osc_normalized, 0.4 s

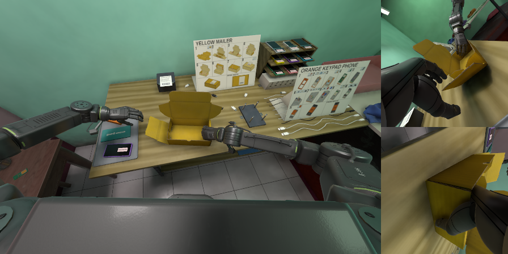R 468 -92 20, 70 -13 -70, -6 97 -24, 4, tips 13 30 104, 17 48 105, 3 46 104, -11 43 102, -23 44 92. L 472 270 107, 20 -43 -88, -11 88 -46, 54, tips 13 -6 104, 18 -73 105, 4 -73 105, -10 -73 102, -23 -75 92. Base. Head 1 57. Camera 122 3 610, 54 1 -84, 1 -100 0

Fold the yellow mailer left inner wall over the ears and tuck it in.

[0.000, 0.000, 0.000, 0.000, 0.000, 0.000, 1.00, 0.000, 0.000, 0.000, 0.000, 0.000, 0.000, 0.000, 0.000, 0.000, 0.000, 0.000, 0.000, 0.000, 0.000, 0.000, 0.001, 0.001, -0.019, -0.008, -0.020, -0.004, -0.35, 0.000, 0.000, 0.000, 0.000, 0.000, 0.000, 0.000, 0.000, 0.000, 0.000, 0.000, 0.000, 0.000, 0.000, 0.000, 0.000, 0.000, 0.000, 0.000, 0.000]
